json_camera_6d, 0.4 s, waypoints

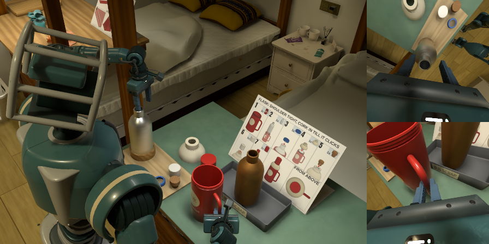R 124 313 1279, 4 -15 99, 100 2 -4, 12. L -158 -75 1461, 5 79 62, -51 55 -66, 61. Base. Camera 1156, 0 -78 -63
{"right": {"position": [0.124, 0.313, 1.279], "rotation": [0.016, -0.988, -0.151, 0.999, 0.022, -0.037], "gripper": 0.012}, "left": {"position": [-0.158, -0.075, 1.461], "rotation": [0.860, 0.278, -0.428, -0.508, 0.552, -0.661], "gripper": 0.061}, "base": [0.000, 0.000, 0.000]}

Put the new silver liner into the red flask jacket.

{"right": {"position": [0.125, 0.313, 1.280], "rotation": [0.011, -0.989, -0.148, 0.999, 0.018, -0.041], "gripper": 0.000}, "left": {"position": [-0.188, -0.087, 1.474], "rotation": [0.861, 0.313, -0.400, -0.508, 0.549, -0.664], "gripper": 0.061}, "base": [0.000, 0.000, 0.000]}
